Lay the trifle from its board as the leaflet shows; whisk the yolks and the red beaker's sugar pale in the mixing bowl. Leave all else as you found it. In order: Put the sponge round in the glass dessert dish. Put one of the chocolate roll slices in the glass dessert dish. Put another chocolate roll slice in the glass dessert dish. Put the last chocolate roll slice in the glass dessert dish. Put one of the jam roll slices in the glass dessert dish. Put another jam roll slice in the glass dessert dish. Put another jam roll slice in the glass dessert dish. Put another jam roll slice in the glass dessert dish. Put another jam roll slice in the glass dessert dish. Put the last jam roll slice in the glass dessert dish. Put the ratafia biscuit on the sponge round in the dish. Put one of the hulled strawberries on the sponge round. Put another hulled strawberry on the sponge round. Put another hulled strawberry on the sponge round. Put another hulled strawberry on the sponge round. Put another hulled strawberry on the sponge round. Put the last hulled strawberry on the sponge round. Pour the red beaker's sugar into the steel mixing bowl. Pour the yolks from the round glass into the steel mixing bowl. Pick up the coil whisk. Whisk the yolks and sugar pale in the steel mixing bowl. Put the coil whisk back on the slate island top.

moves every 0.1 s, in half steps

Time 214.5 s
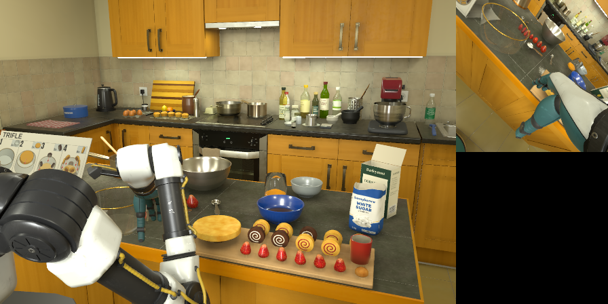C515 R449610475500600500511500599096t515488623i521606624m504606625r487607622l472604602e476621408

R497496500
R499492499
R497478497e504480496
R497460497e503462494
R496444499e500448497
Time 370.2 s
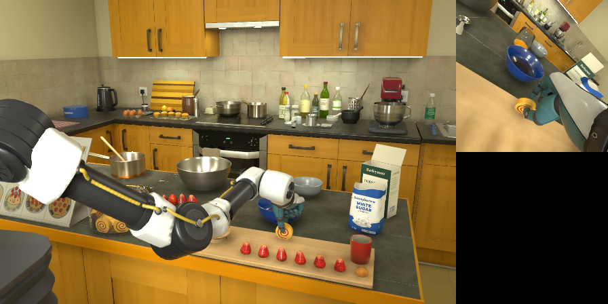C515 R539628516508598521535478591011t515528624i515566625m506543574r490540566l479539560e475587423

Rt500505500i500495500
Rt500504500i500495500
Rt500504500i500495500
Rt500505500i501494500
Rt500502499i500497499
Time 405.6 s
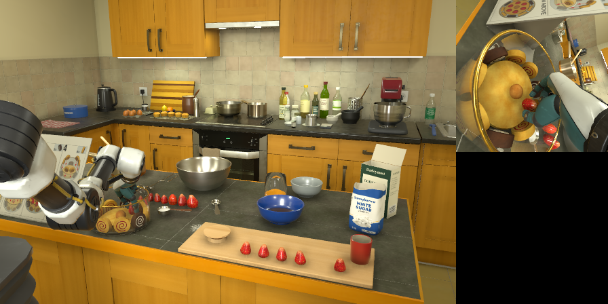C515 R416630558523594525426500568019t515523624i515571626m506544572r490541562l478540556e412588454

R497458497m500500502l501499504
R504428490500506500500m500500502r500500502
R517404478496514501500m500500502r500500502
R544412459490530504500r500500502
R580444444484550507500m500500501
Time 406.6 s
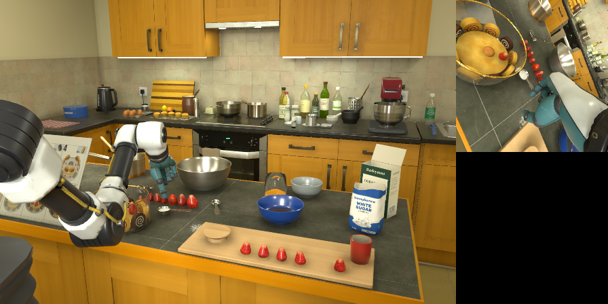C515 R452610535520598493488509599019t515523624i515571626m506544574r490540566l479539559e427595447

R617490430494564500500
R614492430499560499500
R617492427501560496500
R615492426506558494500
R614490427507556493500
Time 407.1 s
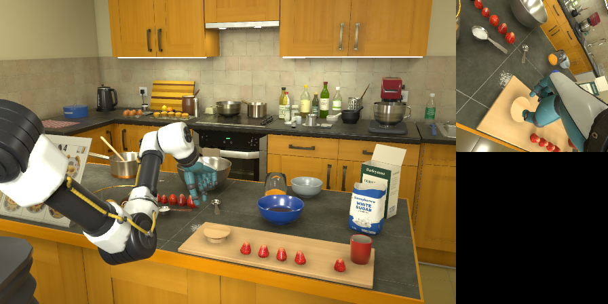C515 R481609517516598485540507591019t515523624i515571626m506544574r490540566l479539559e446597435

R614490427511554492500
R611490427513550490500
R610492426516548487500
R612492426517546486500
R598492434517540486500
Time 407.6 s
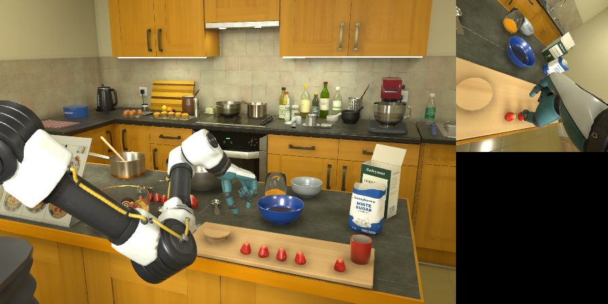C515 R508608501519598490572493569019t515523624i515571626m506544574r490540566l479539559e468593415

R575492448514530489500
R544492468510518493500
R518494487
R503496497501502499500
hold
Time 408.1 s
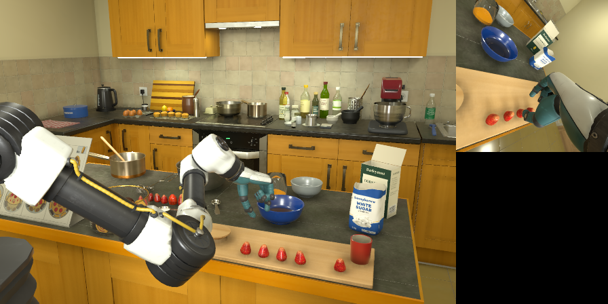C515 R520607494523597494581484557019t515523624i515571626m506544574r490540566l479539559e477588406

hold
R500532494t500494500i500505500
R503566489
R506594483
R506594483
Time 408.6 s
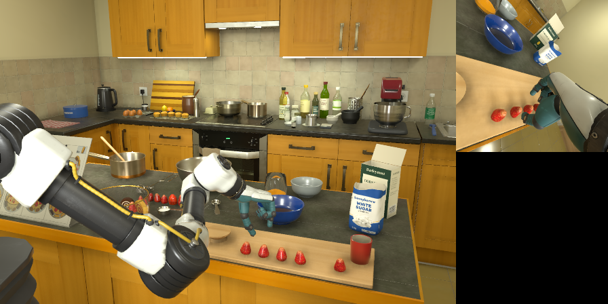C515 R521621492522597494581485557027t515518624i515576626m506544574r490540566l479539559e475591403

R503582486
R501560490
R501540493
R500526494
R500510497
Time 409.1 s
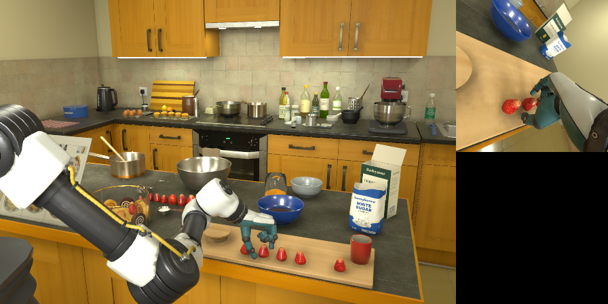C515 R522634490523597494581484557028t515517624i515576626m506544574r490540566l479539559e471596400

hold
hold
Rt500505500i500495500
hold
Ri500495500
Rt500504500i499494500
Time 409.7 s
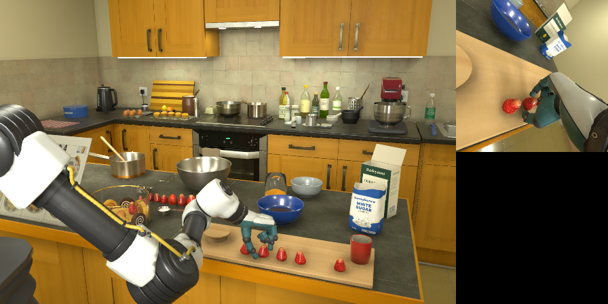C515 R522634490523597494581485557022t515521624i516571626m506544574r490540566l479539559e471596400

Rt500504500i499494500
Ri500494500
Rt500504500i500493500
Rt500504500i500498499
Rt501502500i501496499
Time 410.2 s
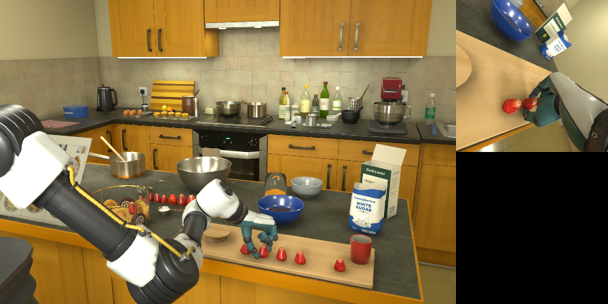C515 R522634490523597494581484557015t515524624i515565626m506544574r490540566l479539559e471596400

Rt501507498i501492497m500500497r500500498l500501498
Rt501508498i501490497r500500497l501500497
Rt501509498m500500497l501500497
R496486501m500500497r500500497l501500497
R494466506i501492498m500500497r500500497
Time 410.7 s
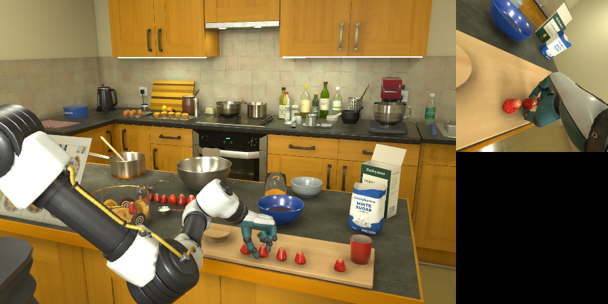C515 R522634490523597494581485557014t515524624i515563625m506544571r490540563l479539556e471596400

R480444517t501509498m500500497l500500498
R454432531501498501500m500500497r500500497l500500498
R425438543500496503500
R402454554499494504500m500500497r500501497l500501498
R389472561499492504500
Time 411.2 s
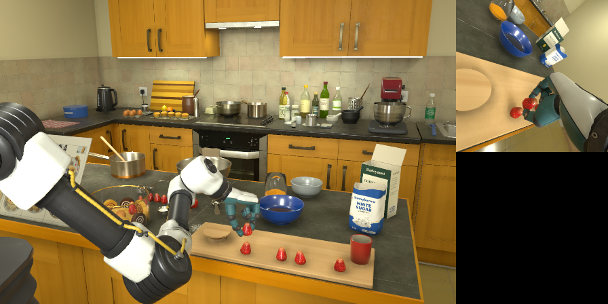C515 R511622496521598495580485558014t515525624i515563625m507544567r490540559l479539553e464599409

R383478564500490506500m500500497
R385482563500490506500
R385482563500488503500m500501498r500501499l500501499
R386480561500486503500
R384478561500484503500
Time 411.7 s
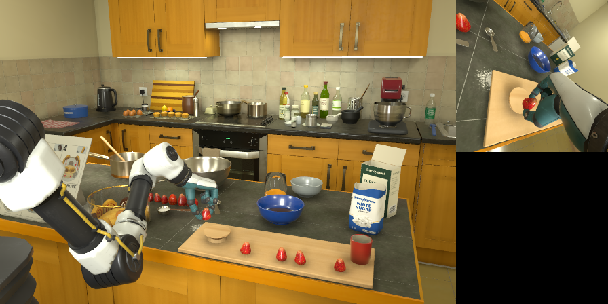C515 R479617514518598497574489566014t515525624i515563625m507545563r490541557l478541551e438605428

R385480560500482503500t500509498r499501499
R385480560500482500500
R384480561500480500500
R385480560500478500500
R385480560501478499500
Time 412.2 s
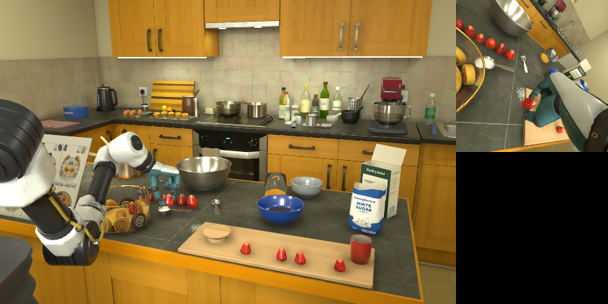C515 R450612530518598499562490578014t515525624i515563625m507545563r490542556l478541551e414601440

R382480560503476497500
R382480560503474497500
R388480557503474494500
R399482551503476494500
R428486535504484496500
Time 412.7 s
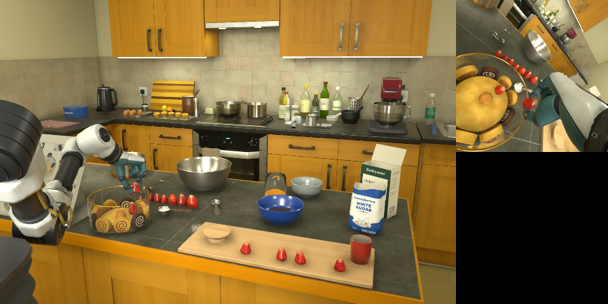C515 R422608545521598504543487589014t515525624i515563625m507545563r490542556l478541551e396592447

R466492514
hold
hold
hold
hold
